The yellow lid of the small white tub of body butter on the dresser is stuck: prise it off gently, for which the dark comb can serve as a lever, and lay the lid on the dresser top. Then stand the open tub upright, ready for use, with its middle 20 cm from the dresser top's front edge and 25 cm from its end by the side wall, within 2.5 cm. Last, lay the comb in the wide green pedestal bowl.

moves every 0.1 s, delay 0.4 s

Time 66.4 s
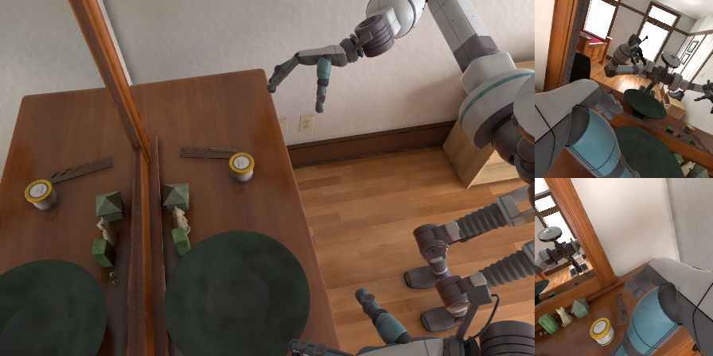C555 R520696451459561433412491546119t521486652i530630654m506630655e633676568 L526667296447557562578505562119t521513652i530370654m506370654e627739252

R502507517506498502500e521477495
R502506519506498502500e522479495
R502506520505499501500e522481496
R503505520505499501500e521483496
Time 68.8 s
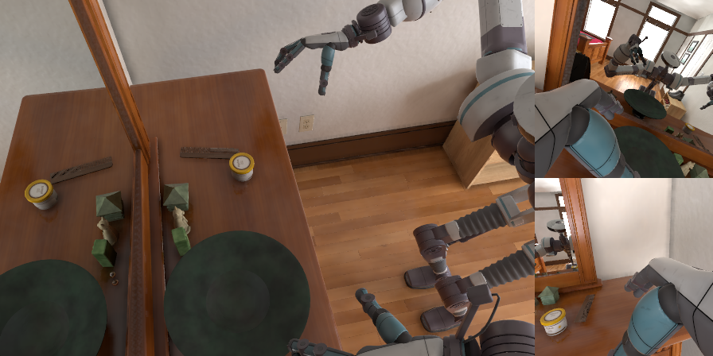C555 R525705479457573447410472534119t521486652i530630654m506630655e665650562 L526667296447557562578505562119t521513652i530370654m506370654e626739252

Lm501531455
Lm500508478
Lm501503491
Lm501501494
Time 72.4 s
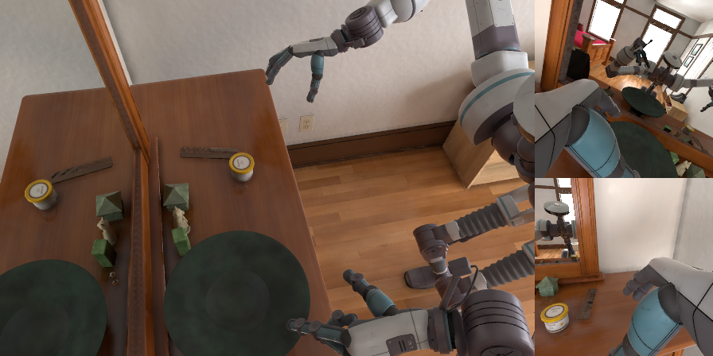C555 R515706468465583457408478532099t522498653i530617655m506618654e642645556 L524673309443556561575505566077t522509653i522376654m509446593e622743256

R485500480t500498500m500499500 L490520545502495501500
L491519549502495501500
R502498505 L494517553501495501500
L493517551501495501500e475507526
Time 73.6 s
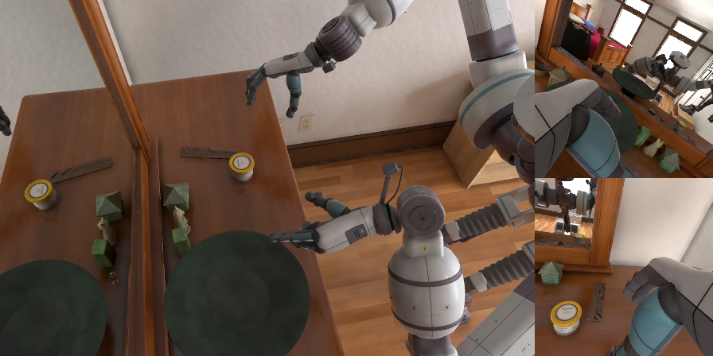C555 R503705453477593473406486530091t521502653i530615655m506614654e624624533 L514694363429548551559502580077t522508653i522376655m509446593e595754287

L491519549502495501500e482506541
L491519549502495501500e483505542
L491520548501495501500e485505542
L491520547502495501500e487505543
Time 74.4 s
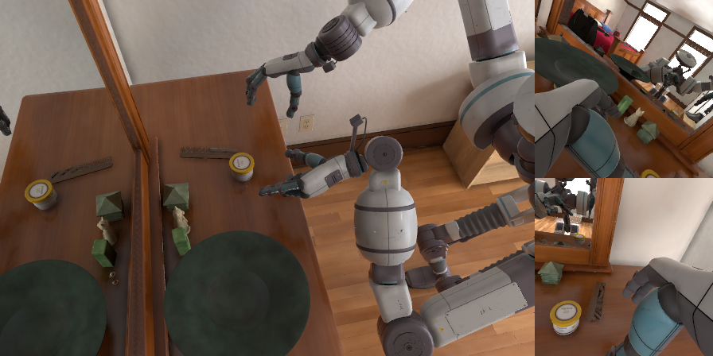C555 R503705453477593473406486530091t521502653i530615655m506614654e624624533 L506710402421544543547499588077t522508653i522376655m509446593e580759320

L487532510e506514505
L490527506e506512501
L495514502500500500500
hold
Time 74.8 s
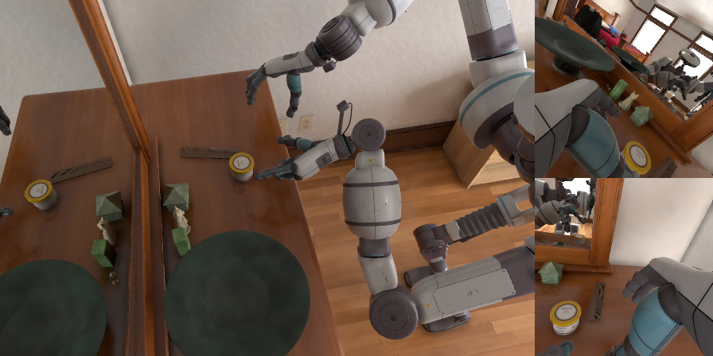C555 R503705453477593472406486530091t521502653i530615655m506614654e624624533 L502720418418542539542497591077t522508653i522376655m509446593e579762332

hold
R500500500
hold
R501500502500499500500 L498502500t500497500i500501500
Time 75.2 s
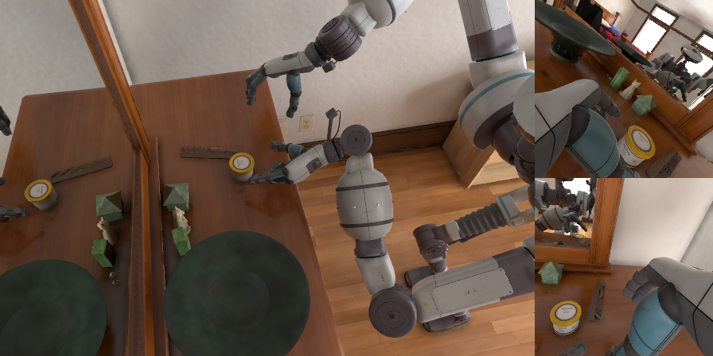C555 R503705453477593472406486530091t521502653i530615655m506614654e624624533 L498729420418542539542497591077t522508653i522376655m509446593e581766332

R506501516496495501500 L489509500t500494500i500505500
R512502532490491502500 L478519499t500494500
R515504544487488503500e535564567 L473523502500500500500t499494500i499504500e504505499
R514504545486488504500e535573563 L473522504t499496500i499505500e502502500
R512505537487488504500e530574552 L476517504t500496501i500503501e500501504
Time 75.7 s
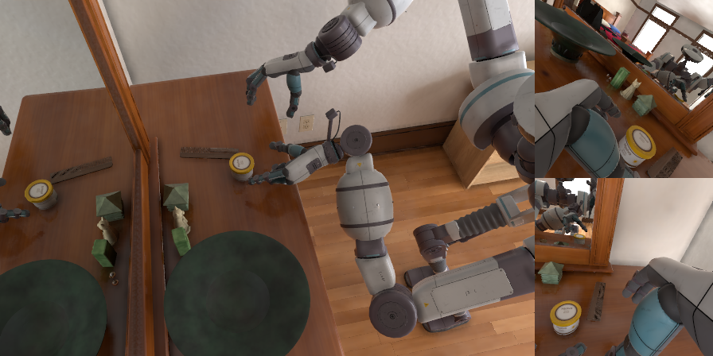C555 R504705453477593472405485529091t521502653i530615655m506614654e626627537 L498729420418542539542497591075t522506653i522377655m509446593e581766332

R509506530489489503500e525564538 L480514505t501488501i501511501m500500497e499501507
R504508527490489503500e516562529 L486509506t500497500i500501500m499500500
R498512523489488504500e506567524 Lt500498499i500500499m500500501
R491516512490489505500e494563517 Lt500499499i499500499
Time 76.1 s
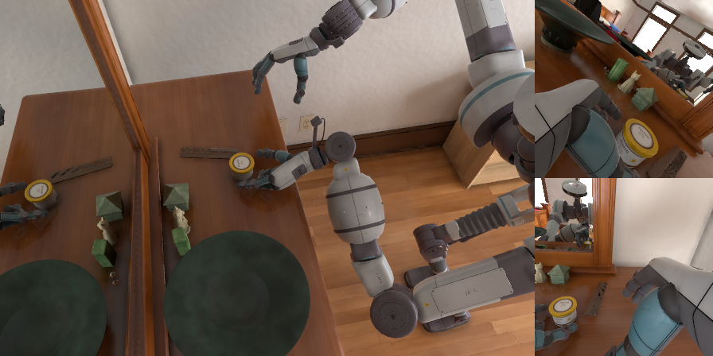C555 R510706469478585452403484516092t521502653i530615655m506614654e640656562 L487738421418543539542497591064t521500653i521384655m509446593e582768333

R484516499494492504500 Lt500497500
R481514490497495503500 Lt500495500i499504500
R481514487498496503500 Lt499495500i499505500
R486512489499497502500 L499501500t500496500i499505500
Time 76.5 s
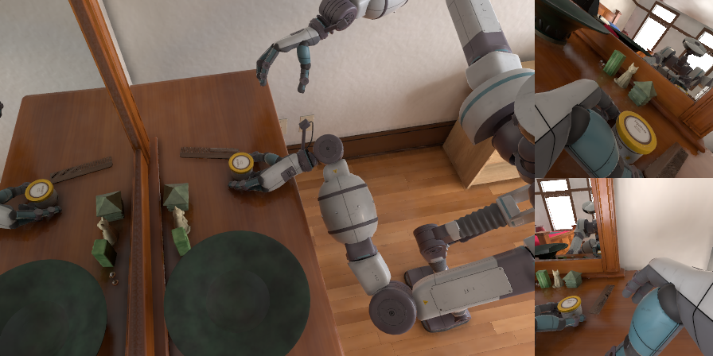C555 R511709479483575436402480503092t521502653i530615655m506614654e644682572 L482741423418542539542497591057t522494653i522387655m508446593e581768334

R490508490501499501500 Lt500496500
R491502490502502500500e471566486 Lt500496500i499505500
R492499488503502499500e474546486 Lt500496500i499505500
R492501488503502499500e477529487 Lt500497500i499505500
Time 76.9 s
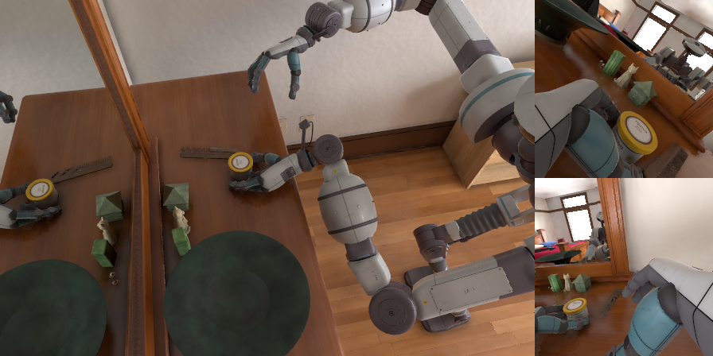C555 R504714475485571431403475496092t521502653i530615655m506614654e632708573 L482741422418542539542497591050t521489653i522390655m509446593e581768334

R493501488503502499500e479519488 Lt500501500i499505500
R493502488503501499500e479519487 L501501501
R493501489503501499500e479518486 Li499504500
R492501486504502499500e476516484 Li499504500
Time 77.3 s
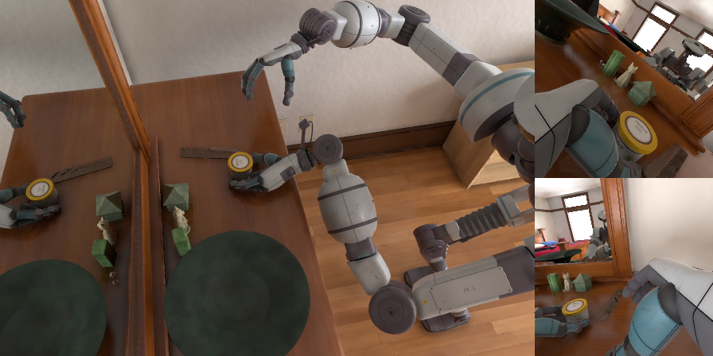C555 R500715471484573433403475496092t521502653i530615655m506614654e621729567 L482741422418542539542498591045t521485653i522393655m509446593e581768334

R490500480507504497500 Li499504500
R489498474510505496500 Li499504500
R488495470511506495500 Li499504500
R488495467513508494500
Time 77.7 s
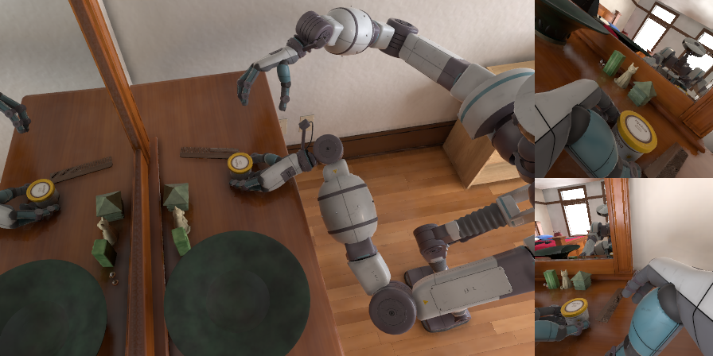C555 R497716466484576437403477497092t521502653i530615655m506614654e612736562 L482741422418542539542497591044t522486653i522396655m509446593e581768334

R487494465514509494500 Li500504500
R488493464515509494500 Li500504499
R489492465515508493500
R489492465515509493500 Li499505500
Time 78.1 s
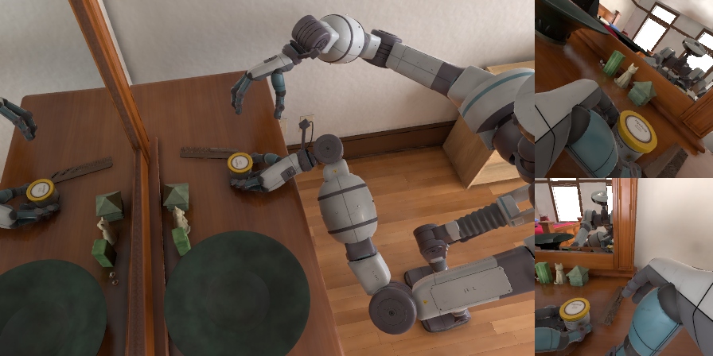C555 R493715456485584449401484502092t521502653i530615655m506614654e593738549 L482741422418542539541498591043t522486653i522399655m509446593e581768334

R489493465515509493500 Li499504500
R489494464516509493500e460471450 Li499504500
R488496464516509493500e467461456 Lt500497500
R488501465515509494500e474456461 Lt501481498i502518497m500500497
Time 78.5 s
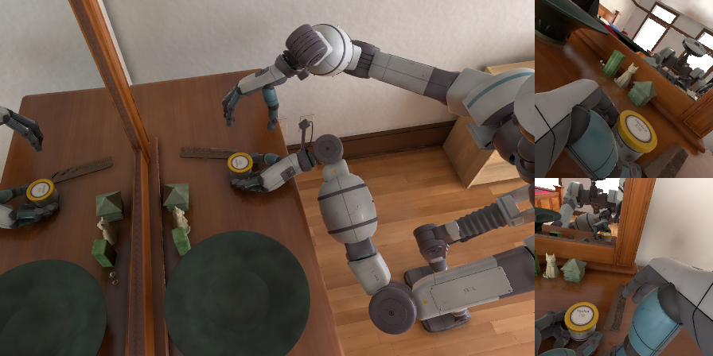C555 R488713443489594468401492512092t521502653i530615655m506614654e571732530 L482741422418542539541497591042t522486653i522402654m509446593e581768334

R490509471512507495500e483460472 Lt502466494i504532493m500501496
R494524483508504497500e494474490 Lt503460491i505538489
R497530495e502488505 Lm500500496
R499520501500500500500e504496509 L500501502t503460490i505539488m500500496
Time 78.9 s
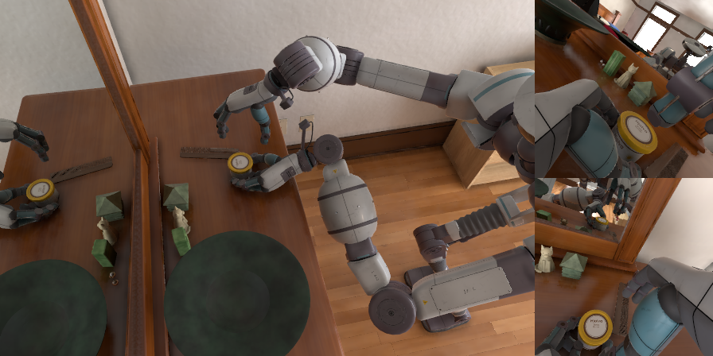C555 R483711429496599490403498525092t521502653i530615655m506614654e557717511 L482741422418542539542497591039t522484653i522405655m509445593e581768334

R500507501499500500500 Lm500500496
L500502500m500500496
hold
R499505501t500502500i500499500m500497500 Lm500500496
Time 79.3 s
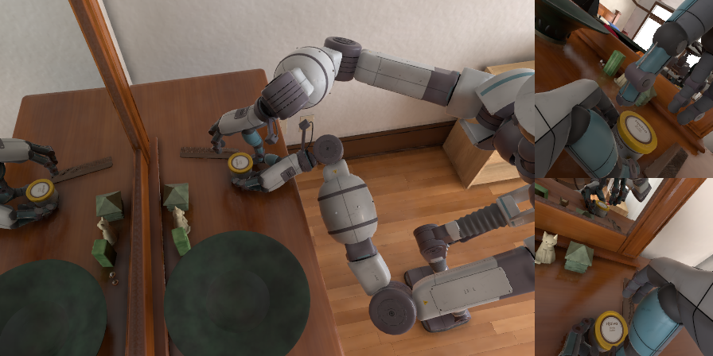C555 R481720423500600501405500530092t521502653i530615655m506614654e556710509 L482741422418542539542497591034t521481653i522407654m509446588e581768334

R497516502t500504500i500497500m500495500
R496525503t500504500i500496500 Lm500500497
R497527503e504509507
R499520501i500501500e504501508 Lm500499498
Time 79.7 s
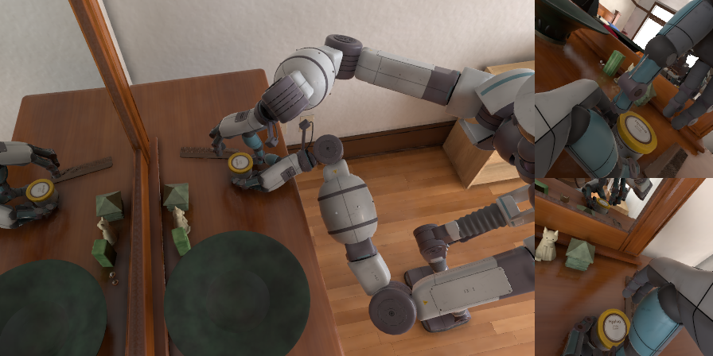C555 R481720423500600500405500530092t521502653i530615655m506614654e556710510 L482741422418542539542498591034t521481653i522407654m509446583e581768334

R500510500t500507500i500497500m500497500
Rt500501500i500499500m499500500
R499500500t500503500m500499500
Rt500511500i500493500m500495500
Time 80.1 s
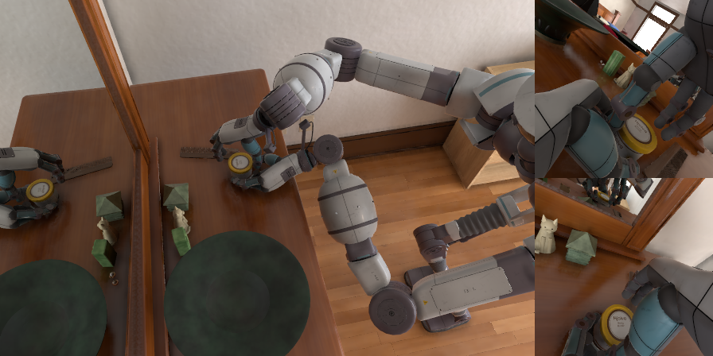C555 R480729424500600500405500530084t522506653i530611655m506609654e557713512 L482741422418542539542498591034t521481653i522407654m509446580e581768334

Rt501525498i500484500m500490499
Rt502538494i500476498m500486498
Rt503537493i500481498
Rt503541490i499475495m501485497 L500502500
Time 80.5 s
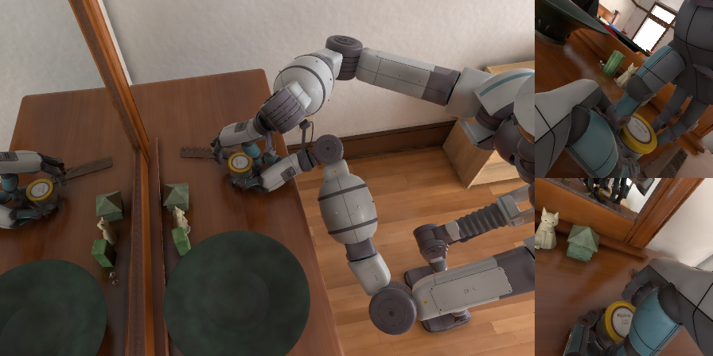C555 R480731424500600500405500530077t522510653i530608655m506607655e558713512 L482741422418542539542498591034t521481653i522407654m509445579e581768334

Ri499474495
hold
hold
Rt503541490i499476495
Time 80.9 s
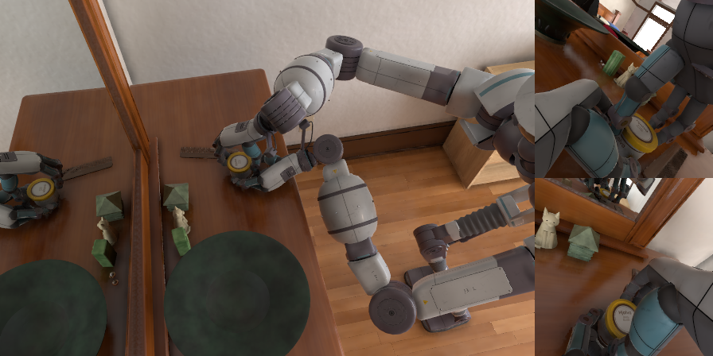C555 R481731424500600500405500530062t522517653i530600655m505600654e558713512 L482741422418542539542497591034t523481653i521407654m509445579e581768335

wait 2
R498501501500492500500
R499502501500484500500
R499503502500480500500
R499503500500479500500 L501502500t500460489m500499500
R499503499499478500500
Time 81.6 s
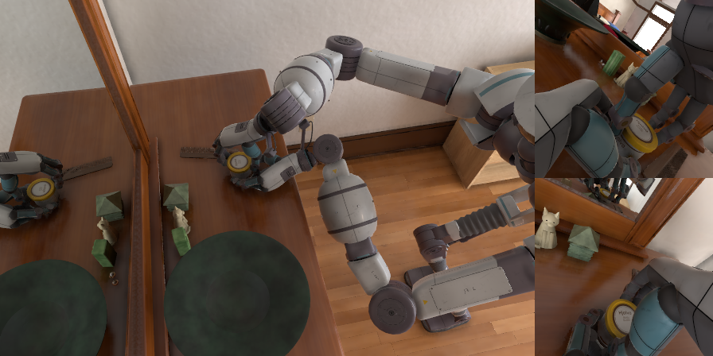C555 R481731424500600500404500529062t521517653i530599654m506599654e558714513 L482741422418542539542497591034t523481653i521407654m509445579e581768335

R499503499499477499500t493541490i501475496m501488498e509502515
R499503499499477499500t489541490 Lt497459489
R499503499500476499500
R500503499499476500500t484540490i502474496
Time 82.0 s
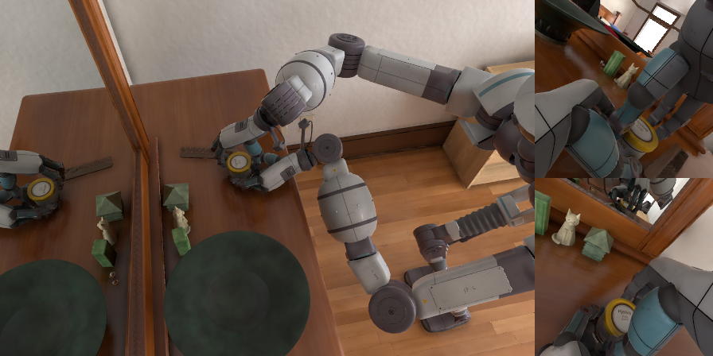C555 R481731424500600501400499503061t530517653i528600654m505597653e561715519 L482741422417542538540498591035t525481653i522407654m509444579e581768335

R500502500499476500500
R500502500499475500500t482540490m503489498
R499502500500473499500e505500507
R498503501500466499500e504497506
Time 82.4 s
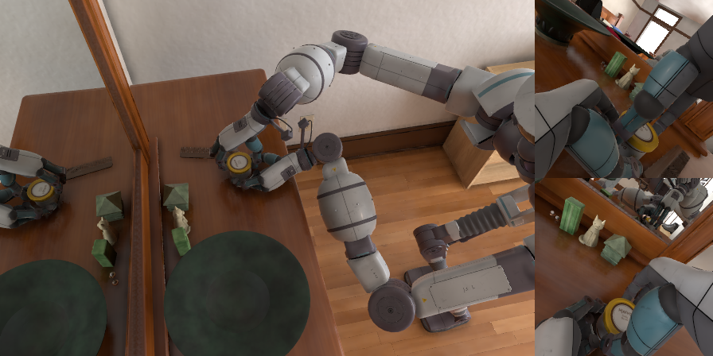C555 R481731424500600501403500475060t534518653i528600654m504596653e564716523 L482741422417542536539498592036t525482654i522408654m509444579e581768336

R498503503499458499500t494539490i500476496m501484497
R498503504499454499500
R497503503499452499500 L500502499t498461490i507540488
R498503501499451499500
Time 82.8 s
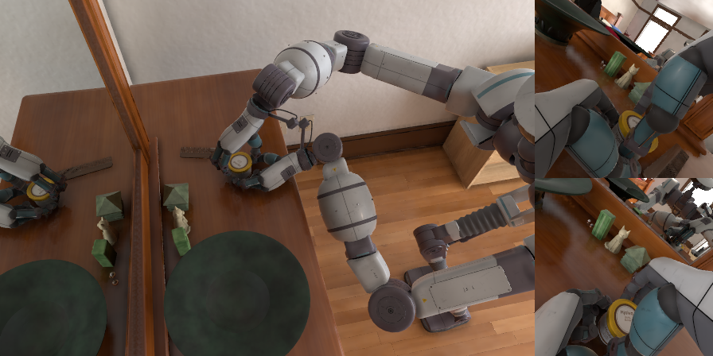C555 R481731423500600501417501445061t521518653i530599655m506600654e565716525 L482741422417542537540498592035t523481653i522407654m509444579e581768336

R498503502500449499500t501539491i498478496e480500465
R498503502501447499500e477489458
R498500500501445499500
R498499499500446499500t504537491e475483443
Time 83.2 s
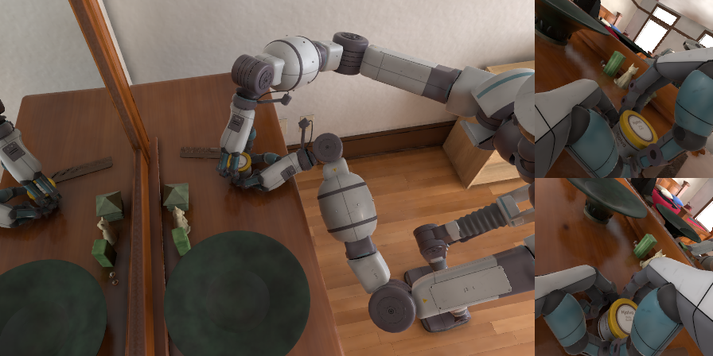C555 R481731424500600500466500406061t517518653i532598654m506601655e562719519 L482741423418542538541497591035t523481653i522407654m509444579e581768335

R499500498500452499500e479477449
R500499499501458499500e486468459
R501499500502464500500i497477496m503489497e490464467 L500501501
R501499500502476500500e494473478
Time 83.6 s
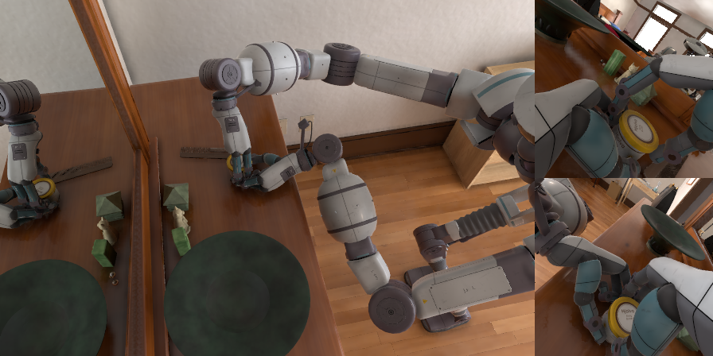C555 R481732425499600500539500408057t517520652i532597654m505597654e553715501 L482741422418542538541497591035t522481653i524407655m509444579e581768335

hold
hold
hold
R501498500500498499500t499528494i498482497m502491497
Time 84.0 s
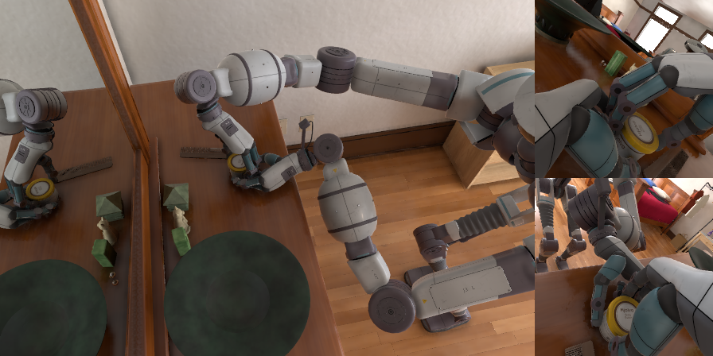C555 R481732425499600499580500441057t521520653i532598654m504596654e549703489 L482741422417542538540496592035t521481653i524407654m509444579e581768335

Rt499510499i499494499m501497499 L499501499
Rt500499500i500501500m500501500
Lt501460489
Rt499500500m500501500
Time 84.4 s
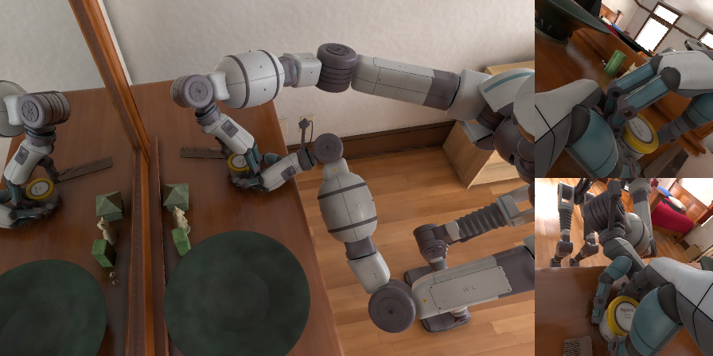C555 R481732425499600500582501443057t521520653i531598654m504596654e548703489 L482741423418542538540496591035t522481653i523407654m509444579e581768335

Ri500501500
Rt499499500i500503500m500503500
Rt499494500i500507500m501507500
Rt499490500i499511500m502511500
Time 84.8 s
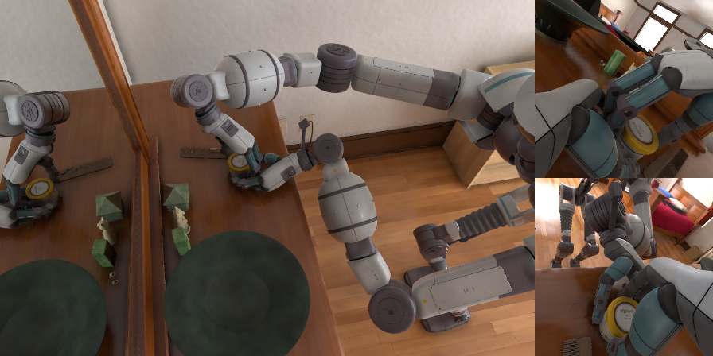C555 R481732425500600500583500444062t522517653i531600654m504598654e548703488 L482741422418542539541497591035t521481653i524407654m509444579e581768335

Ri499508500m502510500
Rt500496500i499507500m501504500 Lt503460489
Ri499505500
R499501499500501500500
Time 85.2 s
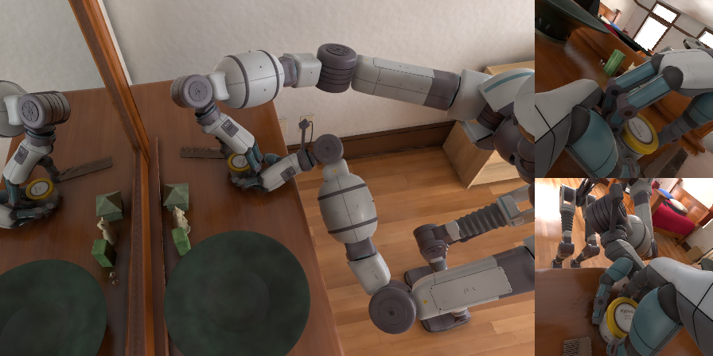C555 R481731425500600500583500445070t521513653i531605654m504603654e548702488 L482741422418542539542496591035t521481653i524407654m509444579e582768335

R499495499500508500500m500499500e501490507
R498490498500517500500t500501500e506486517
R499490500500532501500e511491536
R499497500500546501500i500497500e517504552 L500500501
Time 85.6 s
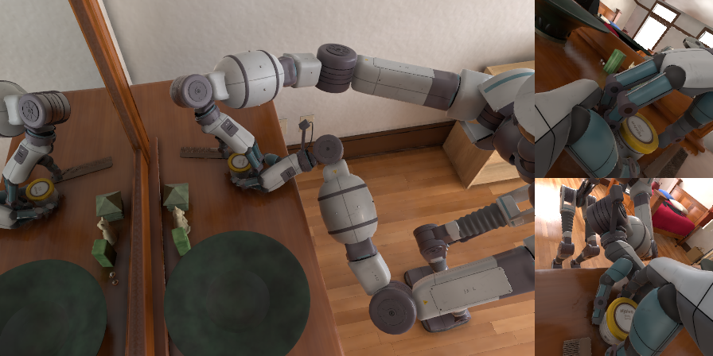C555 R481731425500600500583500445083t521507653i530612655m506609655e548702488 L482741422418542539542496591035t521481653i524407654m509444579e582768335

R499501502500554501500i500496500
R499500502499555501500i500495500 L500501502
R500498501498552501500
R501499500498549502500e527497546 L500501500
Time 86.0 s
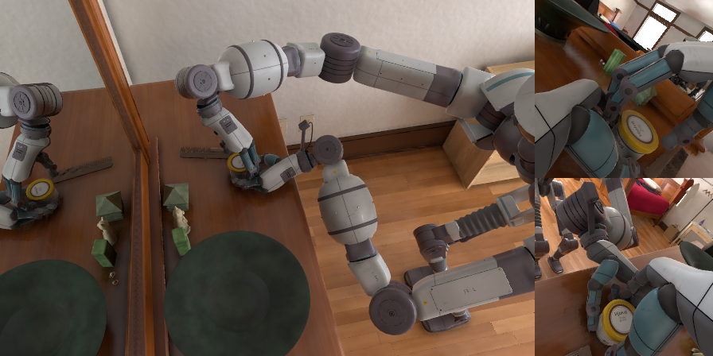C555 R480729424500600502553502415082t521508653i529613655m506608654e552699500 L482741422418542539542496591035t521481653i524407654m509444579e582768334

R500500501498546502500
R500500501498544502500e520486528 Lt503460490
R500500500499542501500
R500499500499541501500
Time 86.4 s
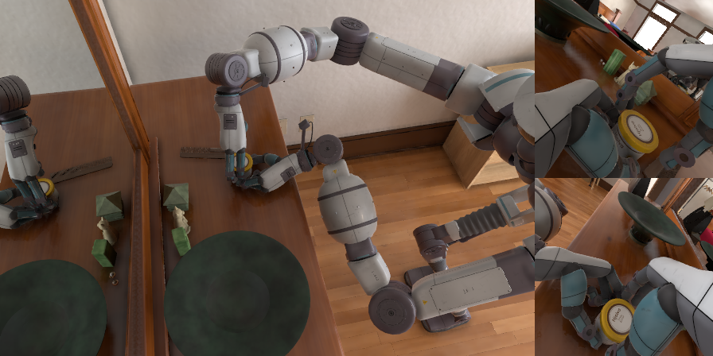C555 R480729424501600502481502402080t521508653i529608655m506608654e563700521 L482741422418542539542496591035t522480653i524407654m509444579e581769335

R500500500500541501500
R500500500500542502500e498502497
R500500499501546502500e487517485 L500500500
R500502499501548501500e481525477
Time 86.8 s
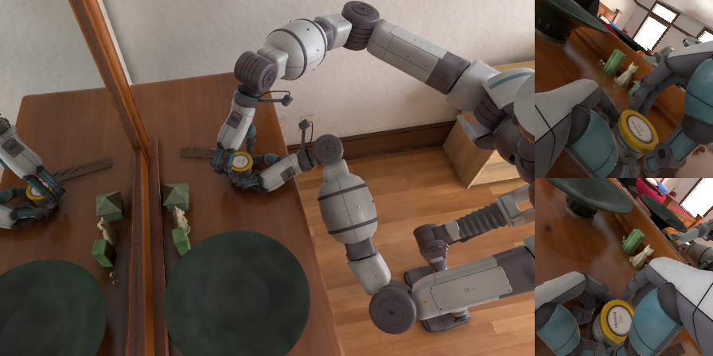C555 R481729424501600501428501430080t521508653i529608655m506608654e569695529 L482741422418542539542497591035t522481653i524407654m509444579e582768335

R499504499501540501500
R499507500501527501500
R499505501501514501500
L500500501t504460489i504539488
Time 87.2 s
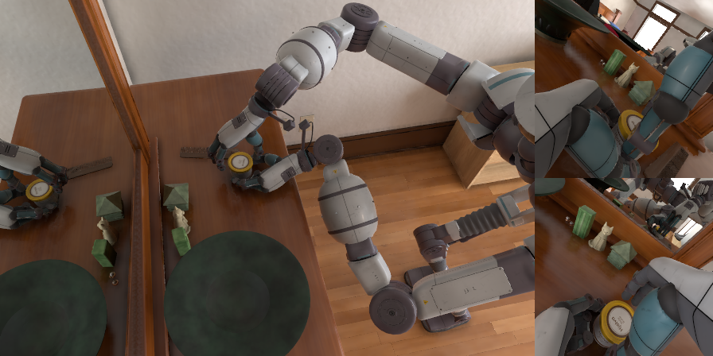C555 R481729424501600499401501487080t521508653i529608655m506608654e565699525 L482741422418542539542497591035t522481653i524407654m509444579e582768335

R500500500501501500500
Rt500502500i500499500m500499500
Rt500505500i500495500m500495500 L499501500
Rt500506500
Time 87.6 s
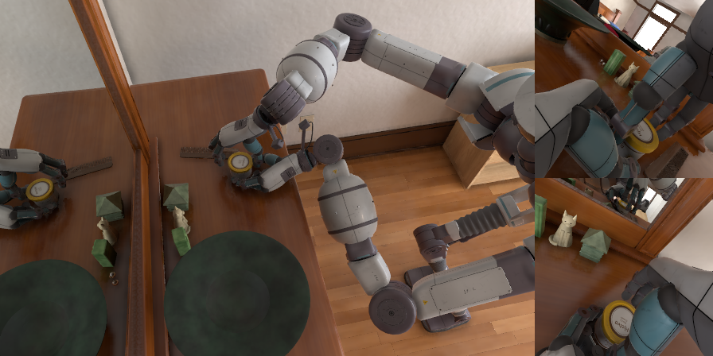C555 R480731425500600499401500513080t521508653i529608655m506608654e562701521 L482741422418542539542497591035t522481653i524407654m509444579e582768335

Rt501500500i500495500m500495500 L500501500
Rt500499500i500495500m500495500
Ri500495500m500495500
Ri500495500m500495500
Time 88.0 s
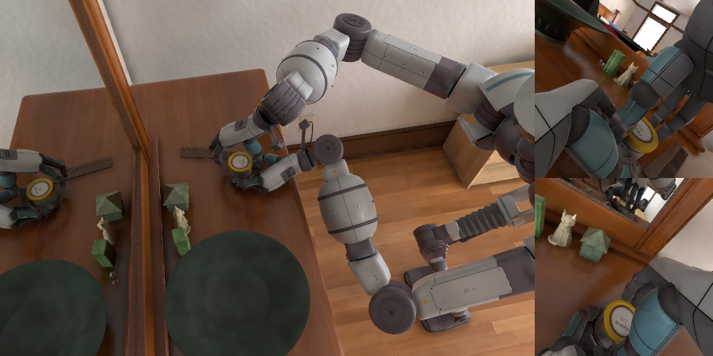C555 R481731424500600500401500513074t521510653i529604655m506605655e562700520 L482741423418542539542497591035t522481653i523407654m509444579e582768335

Ri500495500m500495500
Ri500495500m500495500
Ri501500500m500495500
Rm500495500
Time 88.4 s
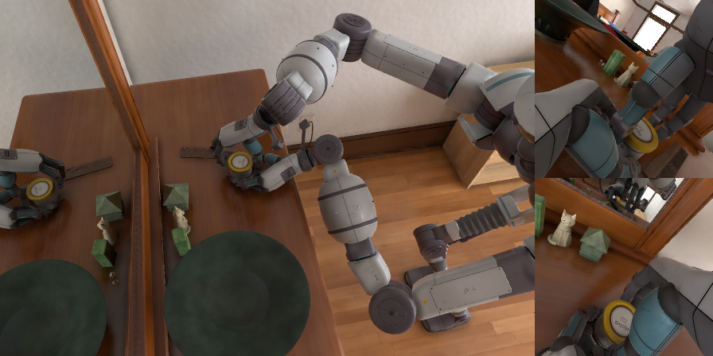C555 R480731424500600500401500513069t521509653i529599655m506599655e562700520 L482741423418542539542497591035t522481653i523407654m509444579e582768335

Rt501513500i500493499m500497499
Rt501527498i499483498m500493498
Rt502539494i499476495m501489496
hold
Rt503538494i500475495m501486497
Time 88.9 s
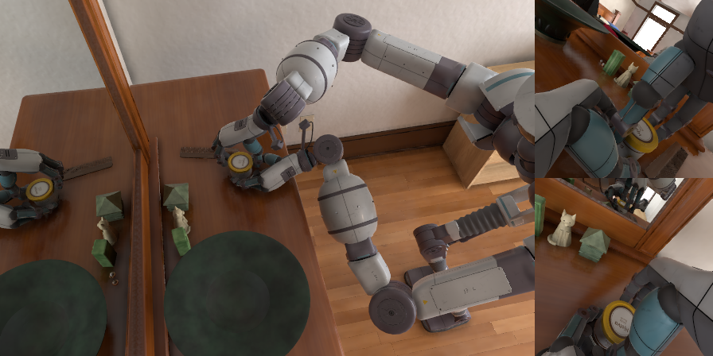C555 R480731425500600500401500513066t521509653i530597655m506594655e562700520 L482741423418542539542497591035t522481653i523407654m509444579e582768335

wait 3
R500501499500481500500
R500502498500462500500
R500502499500453499500
R500502499499453499500e509510514 L499501501
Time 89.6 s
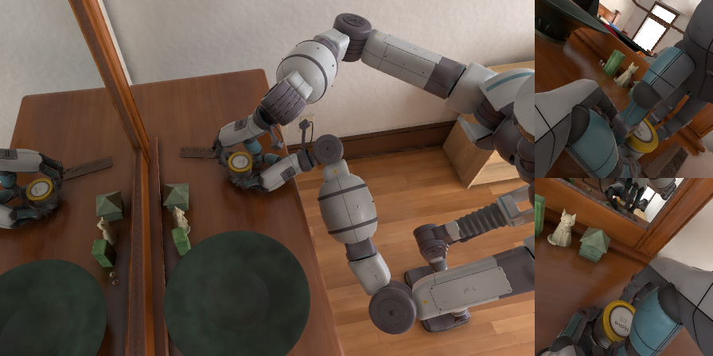C555 R480731425500600500401500513062t520511653i531595655m506593655e562700520 L482741422418542539542497591035t522481653i523407654m509444579e582768335

R500503498499455499500
R501503499499456500500 L499501500
R501504499499455499500
R502504499499455499500e491510487
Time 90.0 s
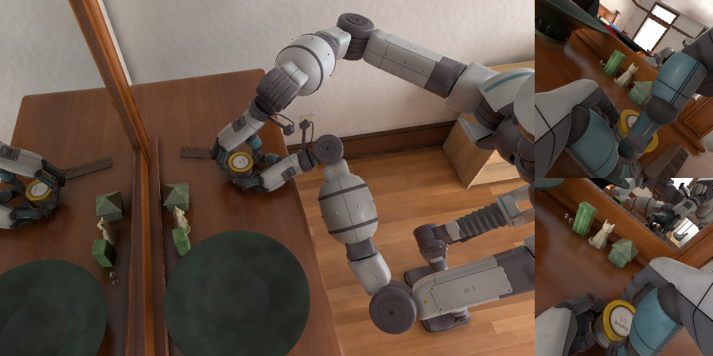C555 R480731424500600501410501456062t522512653i531595655m506593655e566704527 L482741422418542539541497591035t522481653i523407654m509444579e582768335

R502504499499455499500e487509480
R502504499499453499500e483508472
R502504499500452498500e479506463
R502504500500451498500e477501457
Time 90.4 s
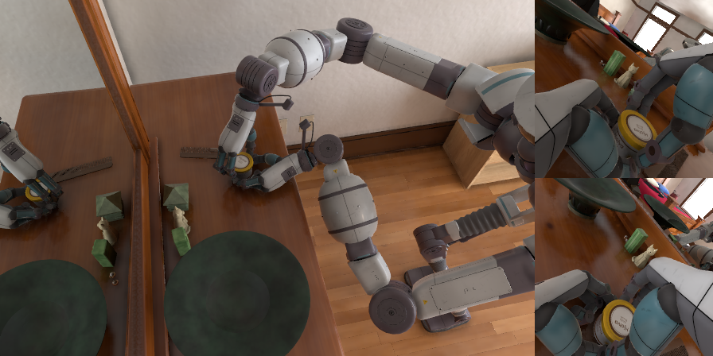C555 R481731423499600501454501411062t521512653i531595655m505593655e565709525 L482741422418542538541498591035t522481653i523407654m509444579e582768335

R503504500501451498500e477497452
R503504501501451499500e477492449
R502504501501454499500t505538494e482489452
R502504501501460498500e487484459
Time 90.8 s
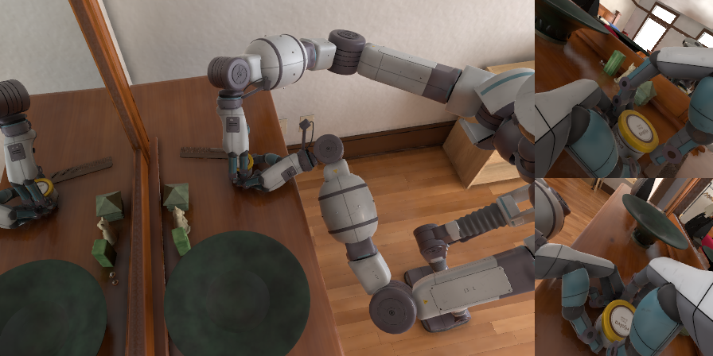C555 R481730423499600500519500402062t520512653i531595655m505593655e557710511 L482741423418542539541497591035t522481653i523407654m509444579e582768335

R502504501502464498500e491474465
R502499502502474499500e495469477 L498500500t505459490i505538489
R501491502502487500500e499473489
R500489503e502482497
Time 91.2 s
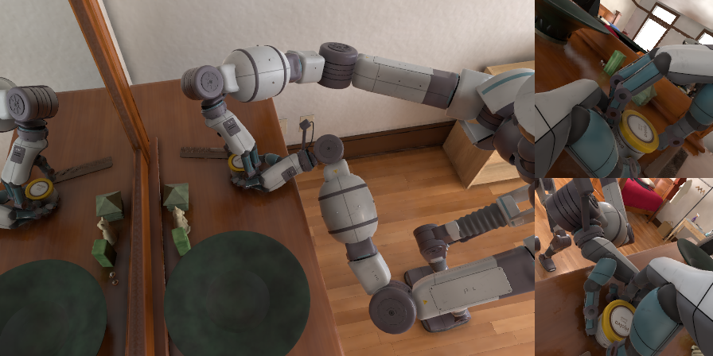C555 R482730423499600498573500432062t522511653i531595655m505592655e550706493 L482741422417541538541497591035t522481653i523407654m509444579e582769335

R500492502 L499501500
hold
hold
R500501500
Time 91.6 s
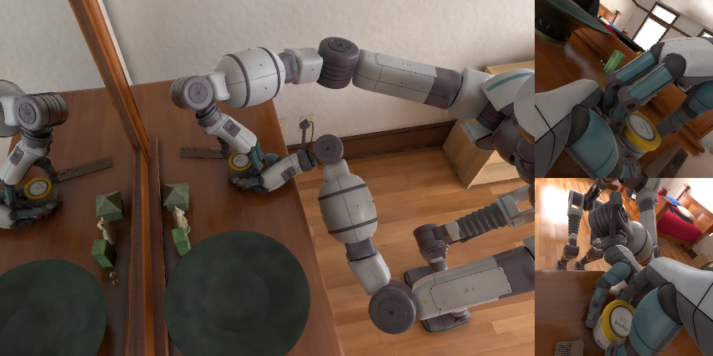C555 R482728423499600500587500451062t522511653i531595655m506592655e549696487 L482741423418542539541497591035t522481653i523407654m509444579e582768335

hold
R501499502
R503493511e503494510
R506489522e506490520
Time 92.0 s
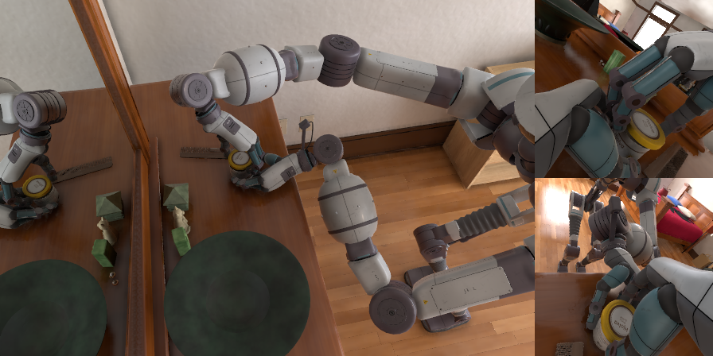C555 R482727423500600500587500451062t522511653i531595655m506592655e549695487 L482741422418542539542497591035t523481653i523407654m509444579e582768335

R509492535e511492532 Le499499499
R512500542t502539493m501488496e512499538
R512503545e516498541
R512508544e517502539
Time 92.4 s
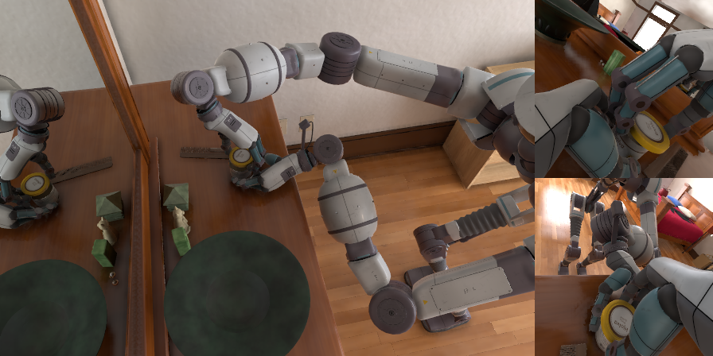C555 R484725428499600500587501451062t522511653i531595655m506592655e550693491 L482741422418542539542497591035t523481653i523407654m509444579e582768335

R511511539e515506534
R509521532e513510528 L500501500
R505528519500500499500
R502533507
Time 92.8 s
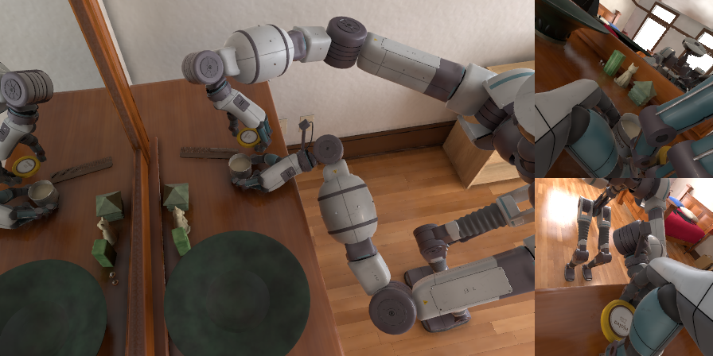C555 R489725445499600500587501451062t522511653i531595655m506592654e556692508 L482741422418542539542497591035t523481653i523407654m509444579e582768334

R500528500
R499519500
R499509500
R499509500
